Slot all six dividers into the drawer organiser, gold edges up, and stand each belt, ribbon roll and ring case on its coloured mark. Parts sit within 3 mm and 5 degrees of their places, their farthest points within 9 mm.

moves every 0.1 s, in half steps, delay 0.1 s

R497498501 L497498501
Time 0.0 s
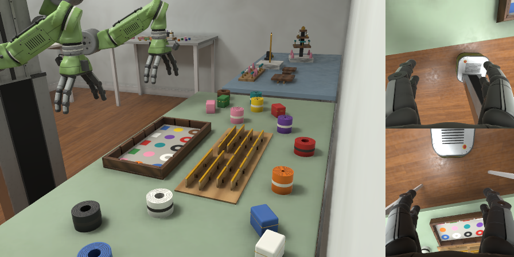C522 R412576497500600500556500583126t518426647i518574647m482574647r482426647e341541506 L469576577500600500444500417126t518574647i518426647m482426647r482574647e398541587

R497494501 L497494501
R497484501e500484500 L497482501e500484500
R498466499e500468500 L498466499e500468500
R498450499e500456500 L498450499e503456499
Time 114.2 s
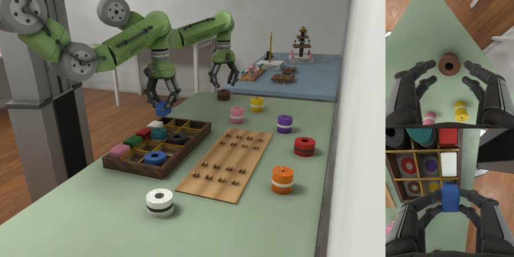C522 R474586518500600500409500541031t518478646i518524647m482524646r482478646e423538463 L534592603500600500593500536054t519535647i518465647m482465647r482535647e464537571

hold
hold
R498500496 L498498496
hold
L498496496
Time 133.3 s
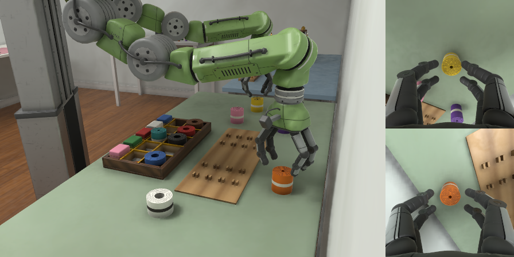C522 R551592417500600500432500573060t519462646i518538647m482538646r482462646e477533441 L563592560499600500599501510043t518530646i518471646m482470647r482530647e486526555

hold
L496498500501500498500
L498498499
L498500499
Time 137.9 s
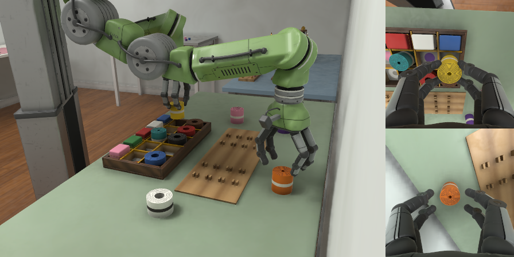C522 R551592417500600501432500573060t519462646i518538647m482538646r482462646e478533441 L486585513500600501540499591029t519522646i518477646m482478646r482521646e423530557

hold
hold
R499506502t500503500i500497500m500497500r500503500e502488501 L499510502498500499500e496494502
R500514504499500502500t500505500i500495500m500495500r500505500e502486501 L501524503e495500501
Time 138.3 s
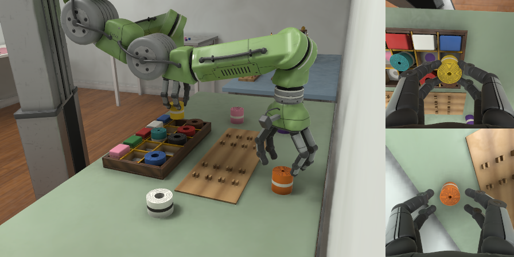C522 R551592417500600501432500573059t519462646i518538647m482538646r482463646e478532441 L486586513500600500540500591029t519522646i518477646m482478646r482521646e423529557

R498520503 L499534502498502499500
R498524503t500505500i500495500m500495500r500505500 L496538502
R499518502t500501500i500499500m500499500r500501500 L497536501
R499512502t500504499i500493498m500493499r500507499 L499534502
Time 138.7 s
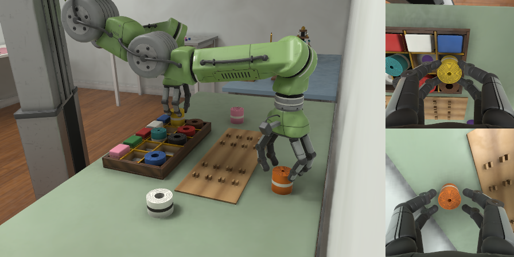C522 R551597417499600500432499573049t519468646i518532647m482533646r482468646e478532441 L486593513500600500541500591029t519522646i518477646m482478646r482521646e423531557

Rt500502500i500498500m500498500r500502500 L497526501
Rt500503500i500495500m500495500r500505500 L497514501
Rt500508499i500489498m500489498r500511498
R497498501t500500501i500501500m500500501r500499500
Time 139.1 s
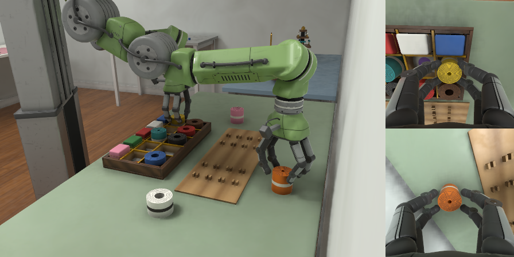C522 R551598417499600500432500573039t519472646i518527646m482527646r482473646e478532441 L486597513500600500541500591029t519522646i518477646m482478646r482521646e423533557

Rm500503501r500497501 Lt499488496i501519494m501519494r501481493
Rt500496501m500506501r500494501 Li501519494m501519494r501481493
Rt500503500i500498501m500497500r500502501 Lt499491497i501514495m501515495r501486495
R497500501t500506500r500505500 Lt500497499i500505499m500505499r500495499
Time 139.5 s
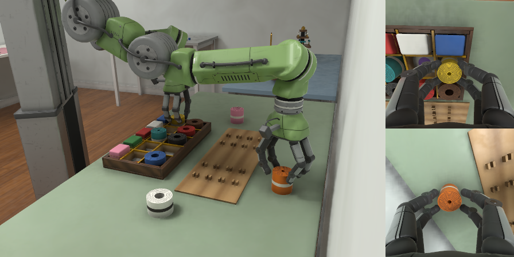C522 R551598417499600500432500573043t519471647i518529646m482529647r482471646e478532441 L486597513500600500541500591029t519522646i518477646m482477646r482521646e423533557

Rr500505500 Lt501500500i500499500m500499500r500501500
Rt500505500i500495500m500495500r500505500 L499498502t500501500i500499500m500499500r500501500
Rt500501500i500495500m500500501r500505500 Lt500502500i500498500m500499500r500502500
Ri500494500m500501500r500505500 Lt500502500i500498500m500498500r500502500
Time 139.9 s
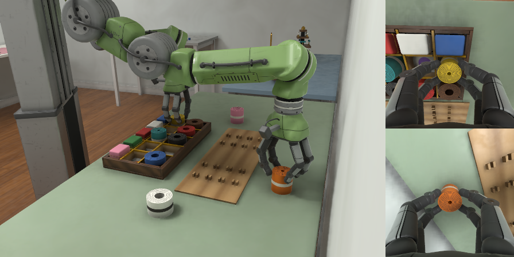C522 R551598417499600500432500573033t519476647i518525647m482525647r482476647e478532441 L486597513500600500541500591033t519524646i518474646m482475647r482523647e423533557

Rt500504499i500496499m500495499r500504499 L497494501t500506500i500495500m500495500r500507500
R499494502t500510497i500488496m500486496r500511496 L499478502t500509500i500492500m500491500r500510500
R499482502t500515495i500481493m500479493r500518493 L501462505t499507500i500494500m500493500r500508500
R494456506498502499500t500515494i500479492m500479492r500520492 L512466519
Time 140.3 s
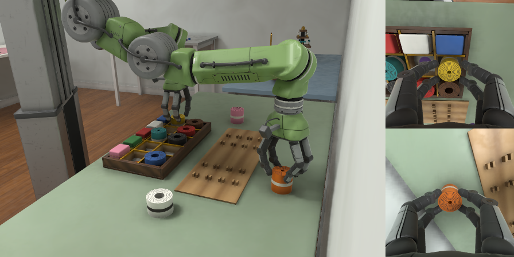C522 R551597417499600500432499573030t519478647i518523647m482523647r482478646e478532441 L487593513500600500541500591048t519532646i518468646m482468647r482532647e423531557

R489432515i500480493r500519493 L525480537
R478426534500506500500t499514495 L542492559
R465434552500508500500 L555496576
R451460573500512500500m500480493 L564500588
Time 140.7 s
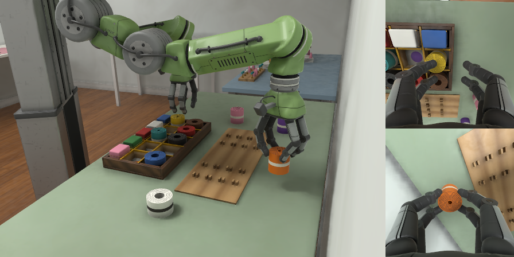C522 R548584423500600499435501576028t519479646i518523646m482523646r482478646e473530444 L495590524500600499541501591050t518533646i518467646m482467647r482533647e424531554

R444482588500514500500 L568500595
R438496596502516501500 L569498596
R437500597502516501500 L569498596
R435500599501516503500 L572500595
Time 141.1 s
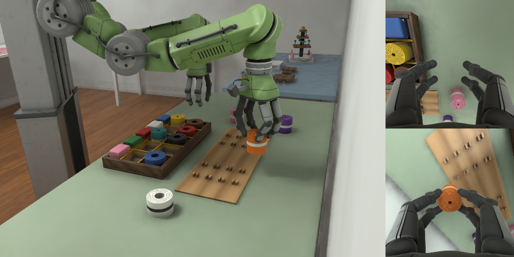C522 R536581441501600499443501582028t519478646i518523646m482523646r482478646e460533450 L509590543499600499541502591050t518533646i518467646m482467647r482533647e433533550

R437500597501516503500 L572500595
R437500597502518501500 L572498595
R435502596502518501500 L570498594504498498500
R435500596502516501500 L570498594
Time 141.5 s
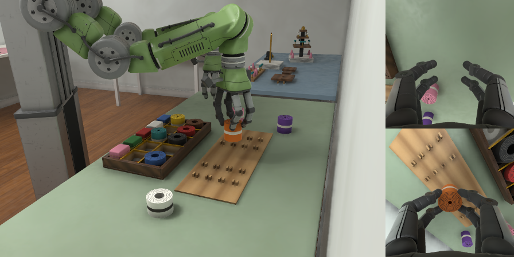C522 R523581461501600499453501588028t519478646i518523646m482523646r482478646e448535453 L523591562499600499541501591050t518533646i518467646m482467647r482533647e448533553

R436500595502514501500 L570498594
R443500587502514501500 L570498594
R451502573502512501500 L571498592
R465502552502510501500 L573498593
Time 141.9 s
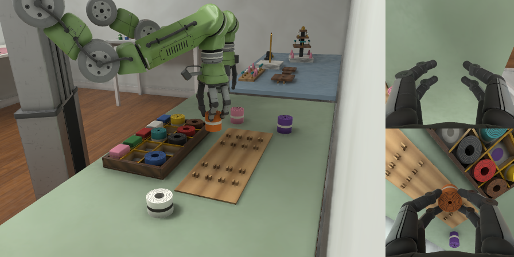C522 R512581478501600499462502592028t519478646i518523646m482523646r482478646e442537452 L538591581499600499540501591050t518533646i518467646m482467647r482533647e464531560

R476500533 L571496592
R489498515 L565496584
R494500503502502501500 L554496571
L538498550
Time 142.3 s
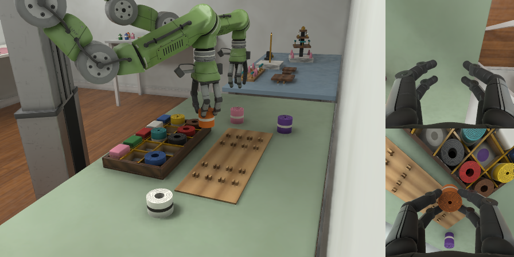C522 R510581483500600499465501594028t519478646i518523646m482523646r482478646e441537451 L551591599499600499540501591050t518533646i518467646m482467647r482533647e480525570

R497500498 L524498530
L512500512
hold
hold
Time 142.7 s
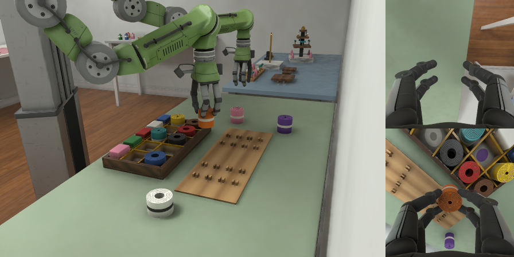C522 R509582483500600499465501594028t519478646i518523646m482523646r482478646e441537451 L554591603500600500540500591050t518533646i518467646m482467647r482533647e484522573

hold
L498498499
hold
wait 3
B500501497
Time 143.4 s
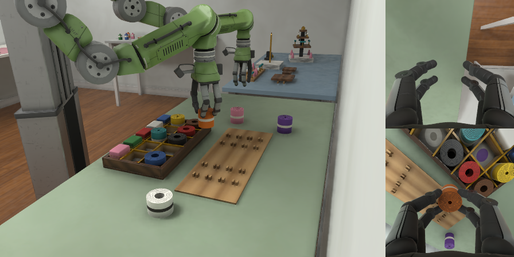C522 R509582483500600499465501594028t519478646i518523646m482523646r482478646e441537451 L554591603500600500540500591050t518533646i518467646m482467647r482533647e483522573

B498502490
B496505478
B494508465
R497498498 B492511454
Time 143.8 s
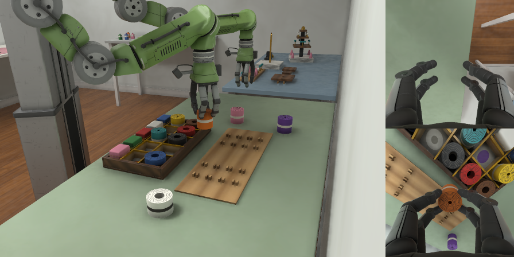C522 R507582479500600500470500595028t519478646i518523646m482523646r482478646e437537452 L559591597500600500545500589050t518533646i518467646m482467647r482533647e486523570

B491514444
B489516436
B488518428
B487519423
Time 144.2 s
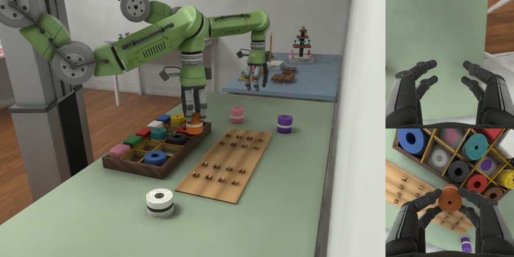C522 R497582470500600500487500599028t519478646i518523646m482523646r482478646e424537455 L569591577500600500560500580050t518533646i518467646m482467647r482533647e493522563

B487520418
B487520417
B487520417
B487520419
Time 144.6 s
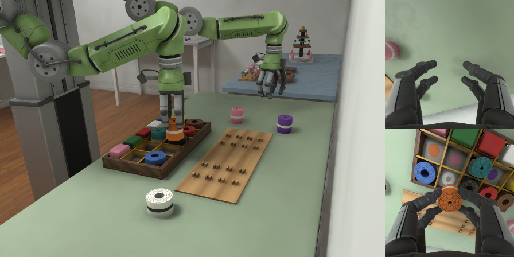C522 R482582460500600500511500599028t519478646i518523646m482523646r482478646e407537463 L577591547500600500577500564050t518533646i518467646m482467647r482533647e500522552

B488519422
B489517428
B490515436
B491513445
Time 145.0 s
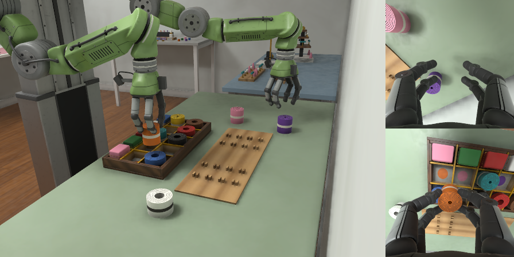C522 R468582454500600499531501595028t519478646i518523646m482523646r482478646e395537472 L578591520500600500589500546050t518533646i518467646m482467647r482533647e504522540

B492511455
B494508466
B496505478
B498503489
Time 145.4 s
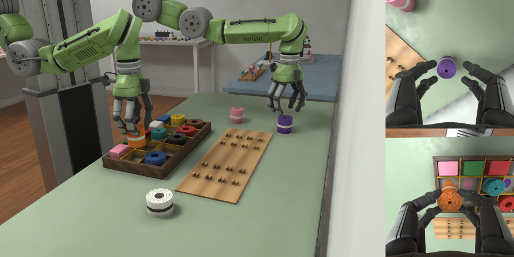C522 R460582453500600499541501591028t519478646i518523646m482523646r482478646e389537478 L576591507500600500593500537050t518533646i518467646m482467647r482533647e505522535

hold
hold
hold
hold
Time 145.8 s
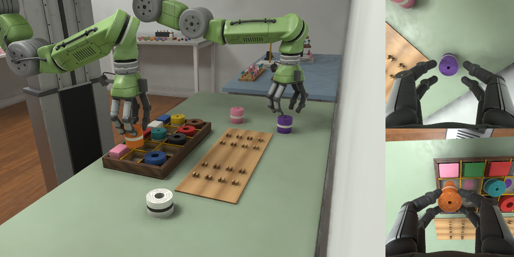C522 R460582452500600500541501591028t519478646i518523646m482523646r482478646e389537479 L577591506500600500593500536050t518533646i518467646m482467647r482533647e505522535

hold
R496510500 L496506500i500501500m500501500r500499500
R496522500t499513496i501480493m501480493r501518494 L495518497t500496499i500507499m500507499r500493499
R497530501 L495528497t500498500i500502500m500502500r500498500
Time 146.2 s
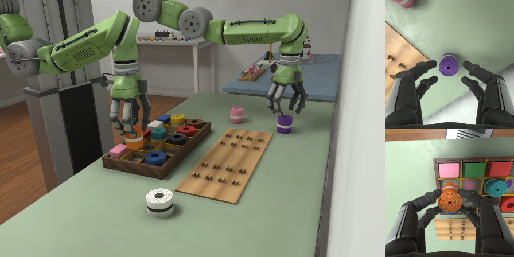C522 R459584452500600499541501591029t519478646i518523646m482523646r482478646e389538479 L576593506500600500593500536048t518532646i518468646m482468647r482532646e505523534

R497532501501500498500 L497528498t500497500i500505500m500505499r500495499
R497538501 L497522498t500492499i500511498m500512498r500488498
R498542499 L497514501t500500501i500500501m500499500r500501500
R497538501 L497506501i500497501m500497501r500503501
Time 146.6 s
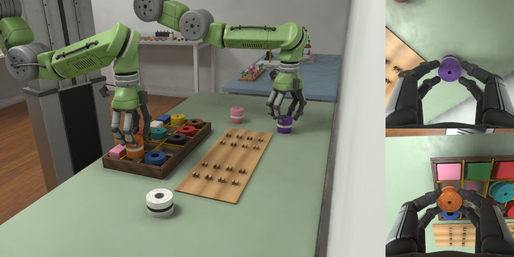C522 R459592452500600500541500591029t519478646i518522646m482523646r482478646e388541479 L576598505500600500593500536034t518526646i518476645m482476645r482524645e505524534

R497530501 Lt500504501i500494501m500493501r500507501
R497520501 Lr500503501
R497512501 Lm500499500
Ri501481493m501480493r501518494
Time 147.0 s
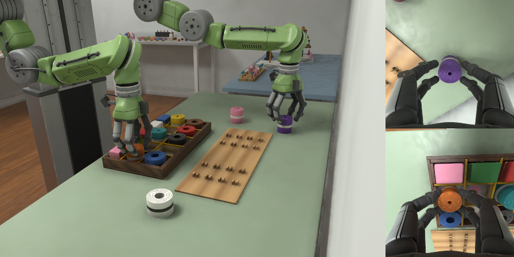C522 R459597452500600500541500591029t519478646i518522646m482523646r482478646e387543480 L576598506500600500593500536044t518530647i518470647m482470646r482530647e505524534

R499500502i501481493m501480493r501518494
Ri501481493m501480493r501518494
Ri501481493m501480493r501518494
Ri501481493m501480493r501518494
Ri501481493m501480493r501518494
Ri501481493m501480493r501518494
Ri501481493m501480493r501518494 L496496500
Ri501481493m501480493r501518494
Ri501481493m501480493r501518494
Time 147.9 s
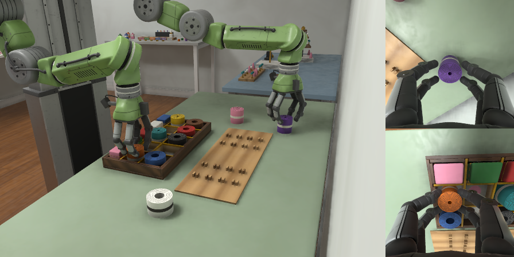C522 R459597453500600500541500591029t519478646i518522646m482523646r482478646e387543480 L576598505500600500593500536044t518530647i518470647m482470646r482530647e505524534

Ri501481493m501480493r501518494
Ri501481493m501480493r501518494
Rt500507498i501490497m501490497r501510497 Lt500495500i500505500m500505500r500494500
R497498501t500501500i500499500m500499500r500501500 L497502501
Rt500499500i500501500m500501500r500499500 Lt500495500i500505500
Rt500498500i500501500m500501500r500499500 Lt500495500i500505500m500505500r500494500
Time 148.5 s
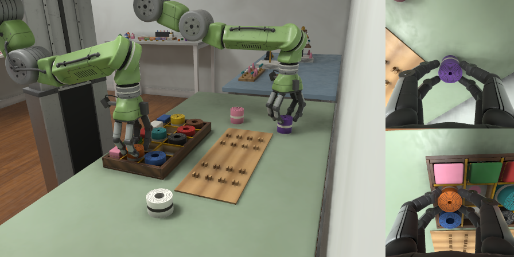C522 R459597453500600500541500591031t519477647i518524647m482524647r482477647e387543480 L576598505500600500593500536035t518526647i518474646m482474646r482525647e505524534

R498498499t500498500i500502500m500502500r500498500 Lt500495500i500505500m500505500r500494500
Rt500498500i500502500m500502500r500498500 Lt500499500i500505500r500499500
R498488499t499491500i500509500m500509500r500491500 Lt500495498i500507498m500507498r500493497
R498472499500498500500t499490500i500511500m500510500r500489500 L498500499t500490496i500514495m500514495r500485494
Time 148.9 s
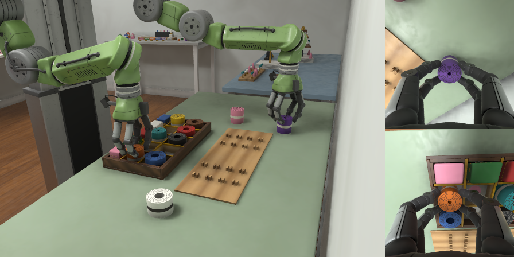C522 R459596452500600500541500591038t519473647i518527647m482527647r482473647e387543480 L576598505500600500593500536032t518524647i518476647m482476647r482524647e505524534

R503464488500494500500i500508500m500508500r500491500 L498490499t500485495i500520493m500520493r500478492
R511472469500486500500 L497474501t500486495i500519493
R520484447500476500500 L490452501500498500500r500480493
R526494427500468500500 L475432499500494500500
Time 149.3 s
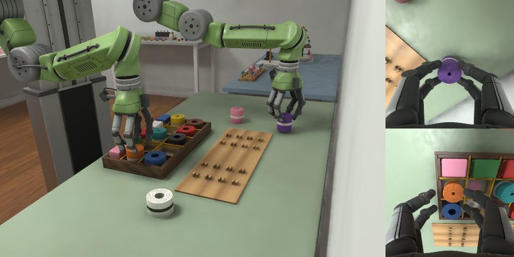C522 R462590447500600500532500595054t518465647i518535647m482535647r482465647e392541478 L575594506500600500593500537029t519522646i518477646m482477646r482522646e504524534

R532498417500464500500 L452434495500490500500i500519493
R533498415500464500500 L425456493500484500500
R531498414498464499500 L403480492501478503500
R531498414498462499500 L388492493501474503500
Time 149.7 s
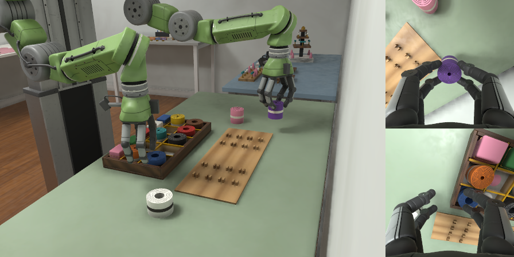C522 R469590429500600501507499600054t518465647i518535647m482535647r482465647e404538470 L562584504501600500589499546029t519522646i518477646m482477646r482522646e492526537

R530498416498462499500 L382498492501474503500
R533498415498462499500 L379500492501474503500
R533498415498464499500 L380500491501472503500
R534500418498464499500 L380502491499472502500
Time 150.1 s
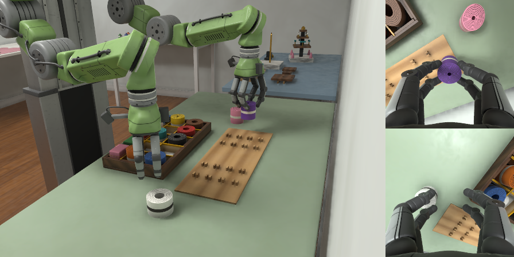C522 R476590412499600501481499598054t518465647i518535647m482535647r482465647e415534459 L539584502501600500578499562029t519522646i518477646m482477646r482522646e473528543

R527502430497470498500 L380502491499472502500
R519508451497478498500 L379500492501472503500
R511510474498486499500 L380500495501472503500
R505506491 L380500495499474502500
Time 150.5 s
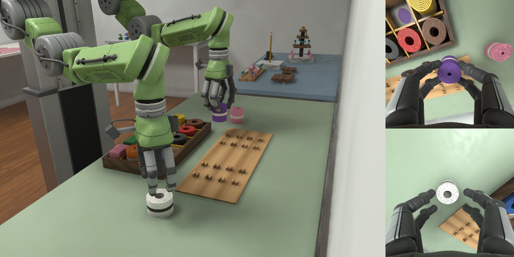C522 R480592401500600501464499593054t518465647i518535647m482535647r482465647e422531451 L515584500501600500565499576028t519522646i518477646m482477646r482522646e457528551

L381500493499474502500e450494550
L379500492501472503500e462500550
Re500502500 L387502492500474504500e473506547
Re500498500 L400502493498476503500e485510542
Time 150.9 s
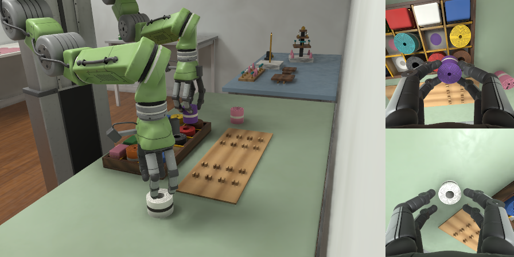C522 R480592400500600501464499593054t518465647i518535647m482535647r482465647e422531451 L492584499501600500550499587028t519522646i518477646m482477646r482522646e448527562

L421504496499482502500
L445506498501488503500
L468506500501492503500
hold
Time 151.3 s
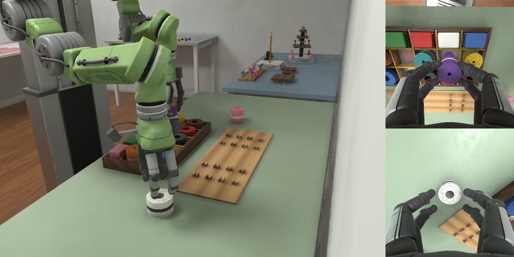C522 R480592400500600500464499593054t518465647i518535647m482535647r482465647e422531451 L480585498500600500541500591028t519522646i518477646m482477646r482522646e447528567

hold
hold
hold
R499510502e499494502 L499512502
R499522502498500499500 L499524502
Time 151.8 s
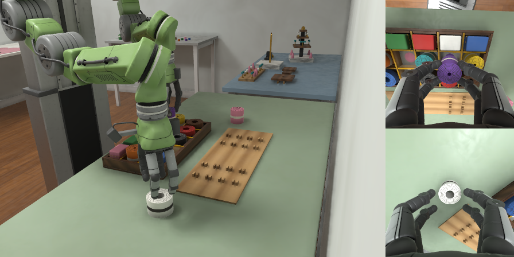C522 R481592400500600500464500593054t518465647i518535647m482535647r482465647e422531451 L480585498500600500541500591028t519522646i518477646m482477646r482522646e447528567

R499532502 L499534502
R499534502 L498536503498500499500
R497526501 L499536502
R497516501 L497534501
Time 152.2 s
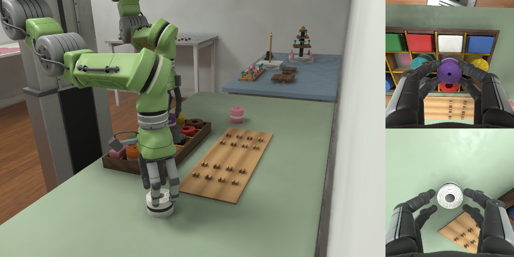C522 R481599400500600500464500593054t518465647i518535647m482535647r482465647e422532451 L480592498500600500541500591028t519522646i518477646m482477646r482522646e447530568

L497526501m501519493r501481494
L497514501
L499504502
hold
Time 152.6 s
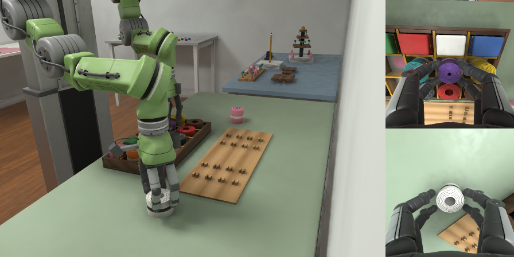C522 R480600400500600500464500593054t518465647i518535647m482535647r482465647e422532451 L480597498500600500541500591028t519522646i518477646m482477646r482522646e447531568

R499500502
hold
Rt500503500i500497500m500497500r500503500 Lt500491497i501515495m501515495r501486495
R499500502t500505500i500495500m500495500r500505500 Lt500497499i500505499m500505499r500495499
R499502502t500505500i500495500 L499498502t500501500i500499500m500499500r500501500
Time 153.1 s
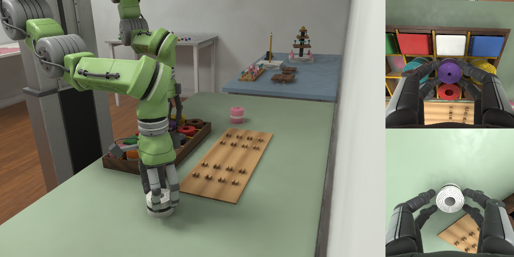C522 R481600400500600500464500593052t518466647i518534647m482534647r482466647e422533451 L480597498500600500541500591029t519522646i518477646m482477646r482522646e447531568

Rt500505500i500495500m500495500r500505500 Lt500501500i500499500m500499500r500501500
Rt500506500i500495500m500495500r500505500 Lt500502500i500498500m500498500r500502500
Rt500501500i500499500m500499500r500505500 Lt500502500i500498500m500498500r500502500
Rt500504499i500495499m500495499r500505499 L499496502t500506500i500495500m500494500r500507500
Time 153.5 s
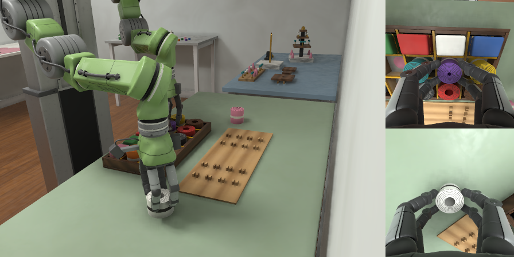C522 R481601400500600500464500593044t518471647i518530647m482530647r482470647e422533451 L480597498500600500541500591033t519524646i518475646m482475646r482524647e447531568

Rt500509497i500486496m500487496r500512496 L499480502t500508500i500491500m500492500r500509500
R497496501t500514496i500479494m500479494r500519494 L503464502i500493500m500494500
R497482501t500514496i500478494m500479494r500520494 L520464502i500496500r500504500
R498464503i500479494 L535478507
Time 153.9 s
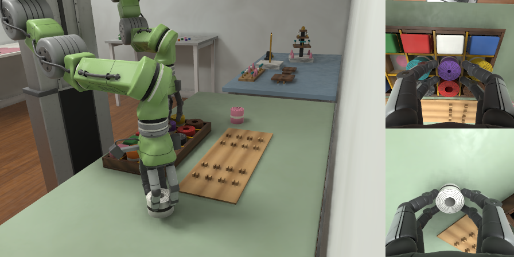C522 R480600400500600500464500593041t519472646i518529646m482528646r482472646e422532451 L480592498500600500541500591049t519532646i518467647m482468646r482532647e447530567

R499444513500496500500 L560490512
R500434528500490500500 L580496517
R500444548500482500500 L596498526
R500466567500476500500 L603500534
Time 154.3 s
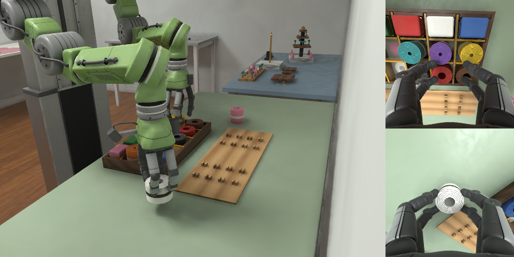C522 R480589404501600500460501592040t519472646i518528646m482528646r482472646e420530454 L494590500499600500541501591049t519533646i518467647m482468646r482533647e448531561

R500486588501470503500 L602500543
R499494597501464503500 L601498549
R499498601502462501500 L597498556
R498498603500462500500 L593498563
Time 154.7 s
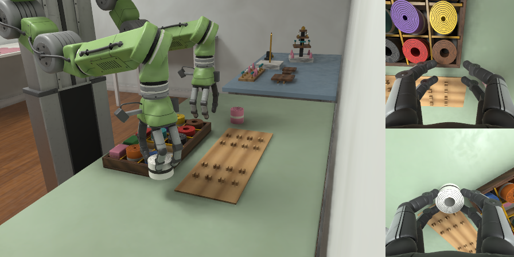C522 R480587421500600499440500580040t519472646i518528646m482528646r482472646e415532464 L515590509499600499541501591049t519533646i518467647m482468646r482533647e454532554

R498500603500462500500 L586500571
R498500603502462501500 L581498572
R499500601503464499500 L568500570
R499500597502466501500 L555500560
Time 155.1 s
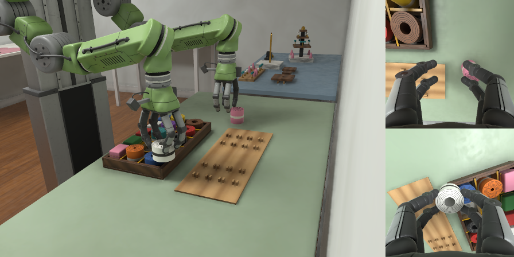C522 R480587442500600499421500562040t519472646i518528646m482528646r482472646e408533472 L532590523499600499541501591049t519533646i518467647m482468646r482533647e462533552

R499498585502468501500 L537506544
R498498571502474501500 L522510529
R497504549503482499500 L508510514
R497506529503490499500
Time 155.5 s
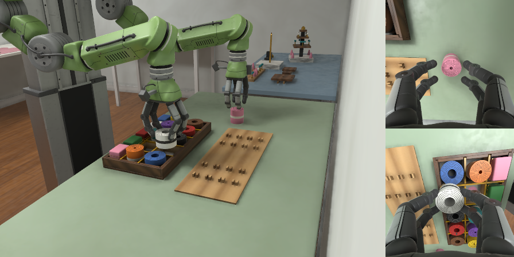C522 R481587459499600499410500544040t519472646i518528646m482528646r482472646e406534475 L540592532499600499541501591049t519533646i518467647m482468646r482533647e465534552

R497504512
R498500503500498500500
hold
hold
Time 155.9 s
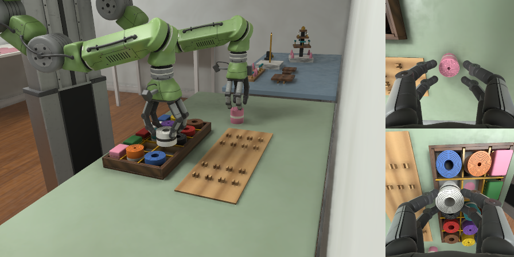C522 R481588461500600500409500541040t519472646i518528646m482528646r482472646e405534476 L540592532500600500541500591049t519533646i518467647m482468646r482533647e465534552

R497508501501500498500 L498504499t500498500i500503500m500502500r500497500
R497520501 L497512498i500504500m500504500r500496500
R497532501 L497518498t500493499i500511498m500511498r500489498
R498538499 L497520498t500499500i500502500m500502500r500498500
